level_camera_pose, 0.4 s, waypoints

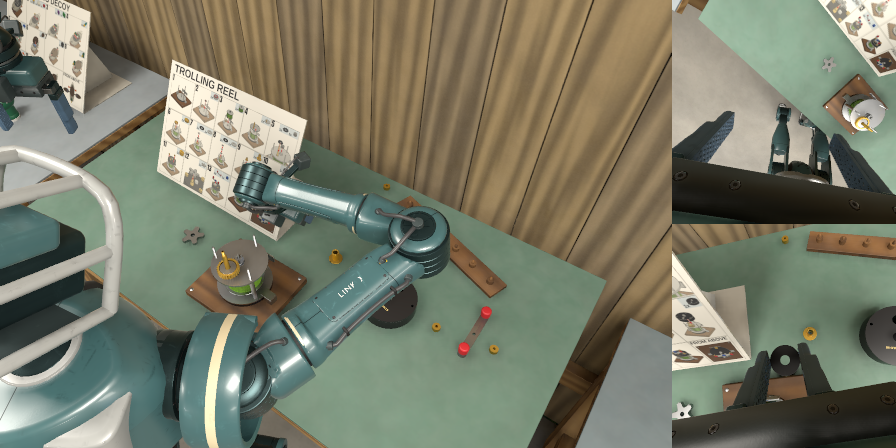R -100 815 713, 27 86 43, 84 0 -53, 33. L -536 575 723, 0 100 -1, 99 0 -11, 110. Base. Camera 990, -2 77 64, 100 3 0
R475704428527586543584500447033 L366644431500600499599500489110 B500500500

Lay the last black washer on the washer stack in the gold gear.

R439698406526586543586500449023
